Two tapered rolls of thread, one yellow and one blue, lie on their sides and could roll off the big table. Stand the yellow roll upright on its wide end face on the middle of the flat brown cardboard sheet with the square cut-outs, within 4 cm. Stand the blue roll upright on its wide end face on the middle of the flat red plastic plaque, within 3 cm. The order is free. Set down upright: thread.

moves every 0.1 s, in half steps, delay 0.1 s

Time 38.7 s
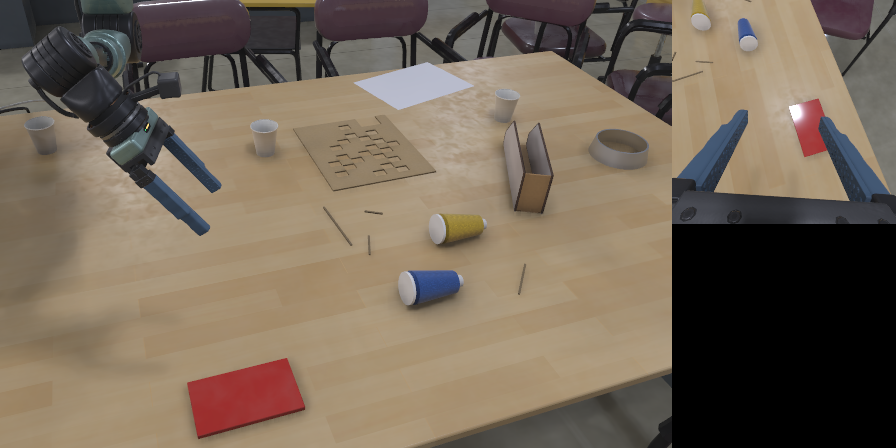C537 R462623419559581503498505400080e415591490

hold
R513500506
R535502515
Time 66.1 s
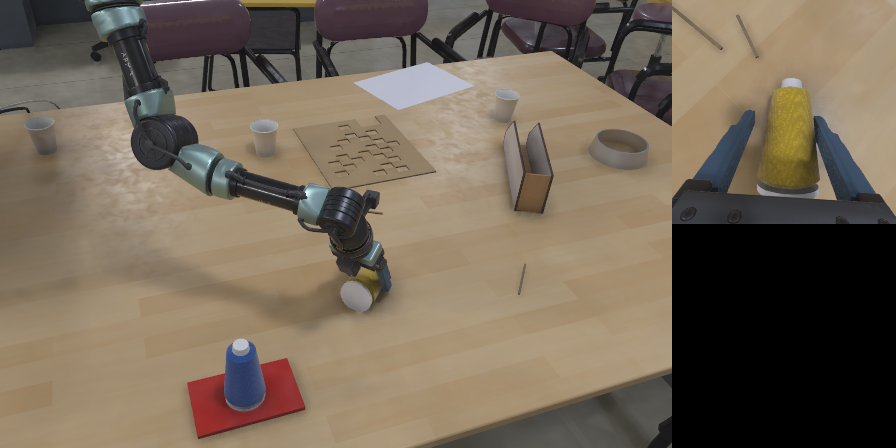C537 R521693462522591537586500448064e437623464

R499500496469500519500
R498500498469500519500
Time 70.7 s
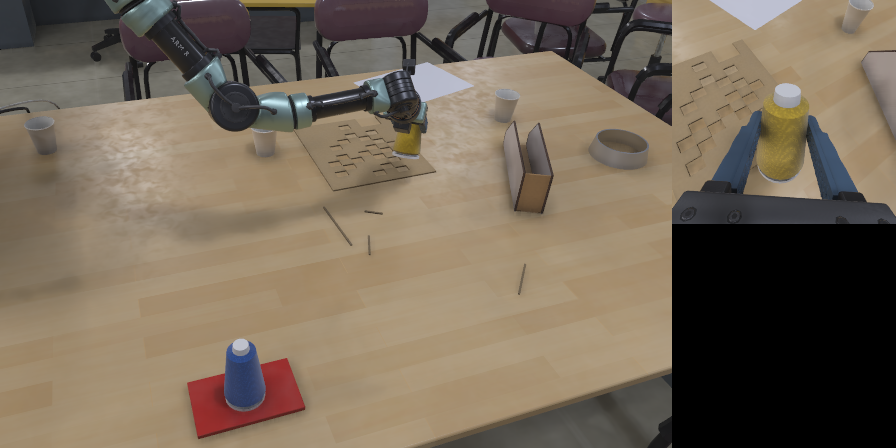C537 R546663558523564573595500470046e459620489

R442504582535494490500
R438508581533496491500
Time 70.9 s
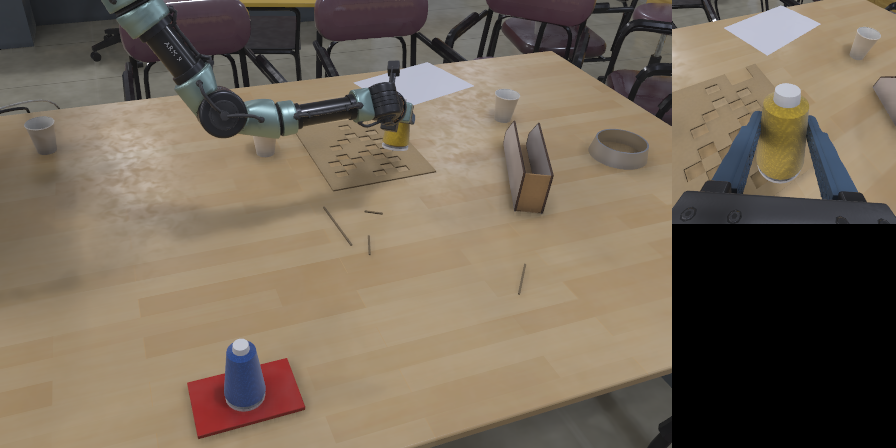C537 R540663567524552582596500472046e453624492

R435518575527496494500
R440528566519496495500
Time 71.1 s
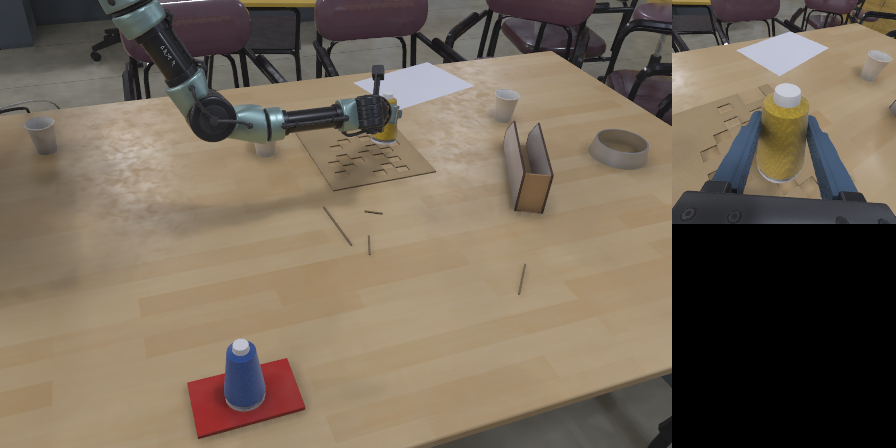C537 R535664574524543587596500473046e447628495

R459536545512498498500
R477534524
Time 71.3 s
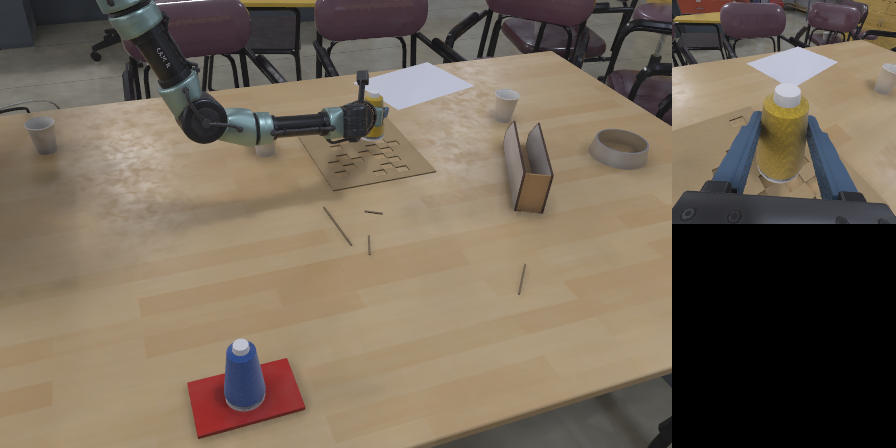C537 R526667584524533591597500475046e443630498

R491520507
hold
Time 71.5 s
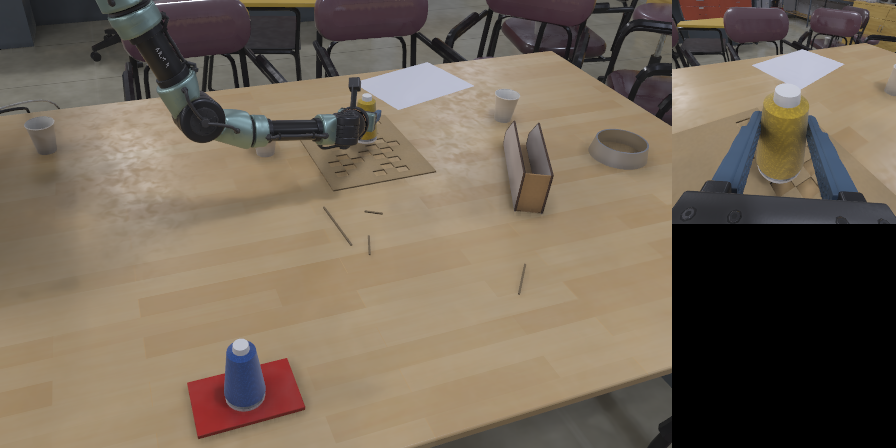C537 R524670587524531592597501475046e443630499

hold
hold
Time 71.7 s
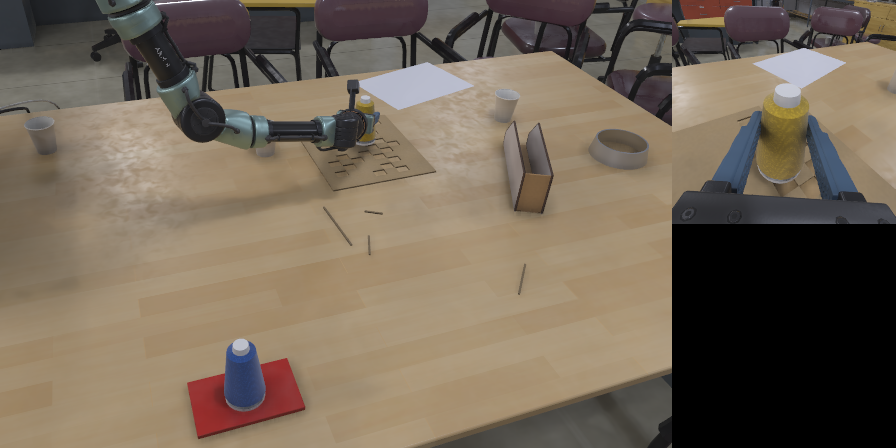C537 R523672587524531592597501475046e443630499

R500512500500500498500
R500524500
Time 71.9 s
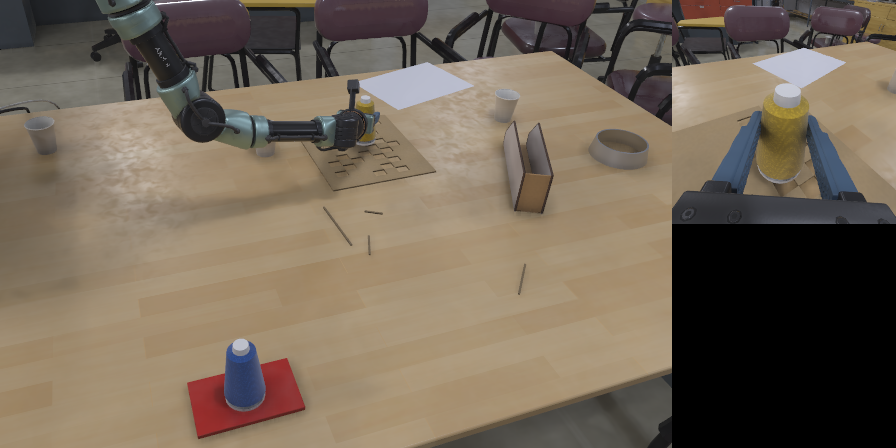C537 R524672587523531592597501475046e443630499

R500524500
R500518500
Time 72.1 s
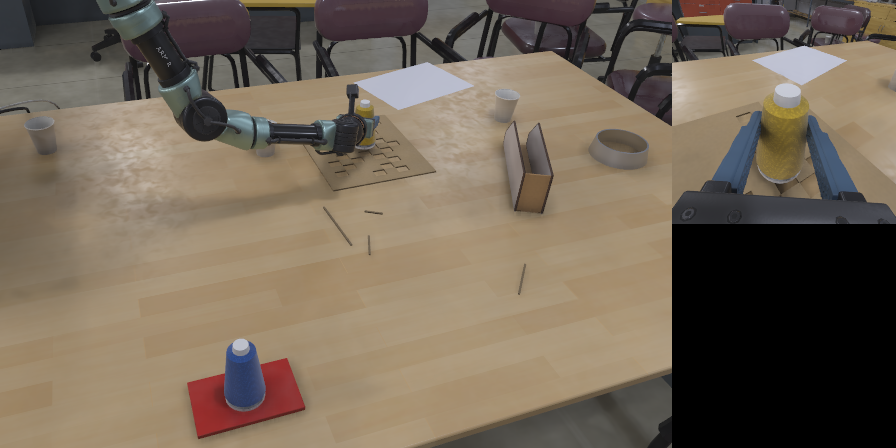C537 R523675587524531592597500475046e444630500

R500516500
R500514500
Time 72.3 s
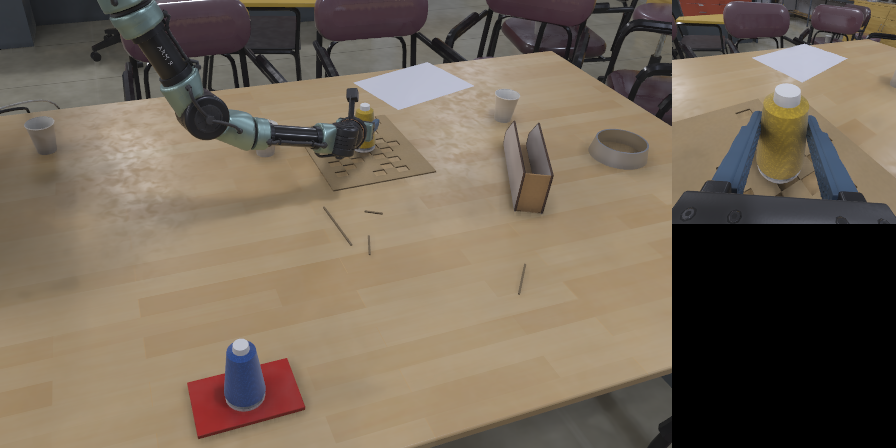C537 R524677587524531592597500475046e444629500

hold
hold
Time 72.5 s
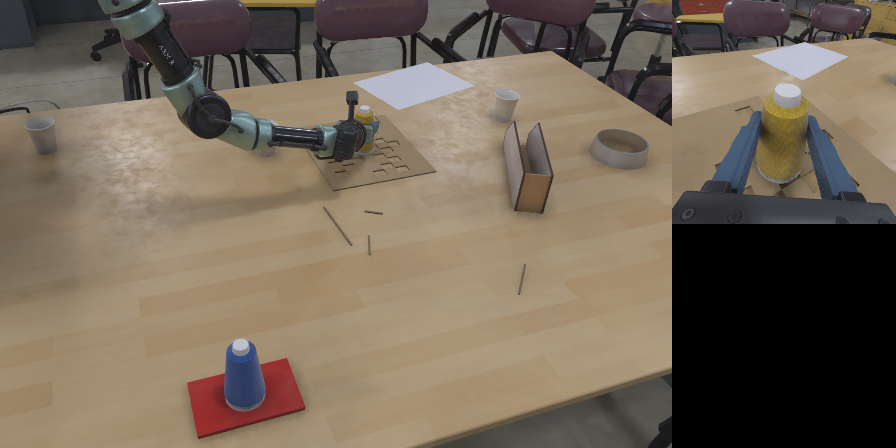C537 R524679587524531592597500475046e445629501

hold
R500500500502500500534
hold
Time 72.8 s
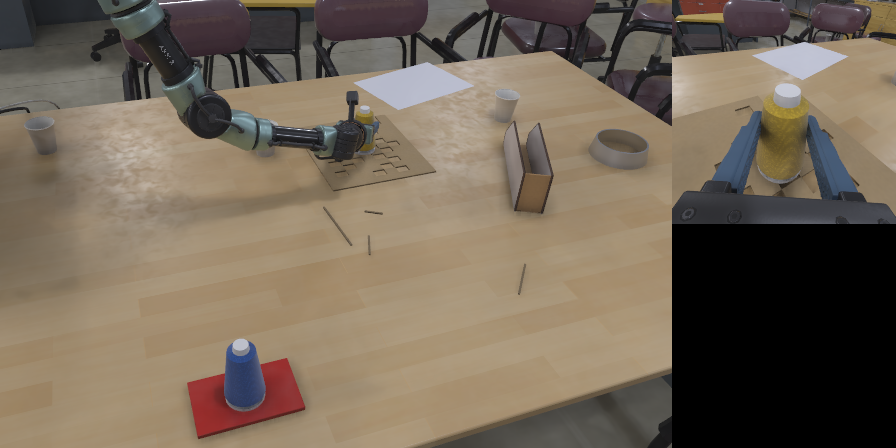C537 R524679587524531592597500475046e445629501

R500500500500500500500
hold
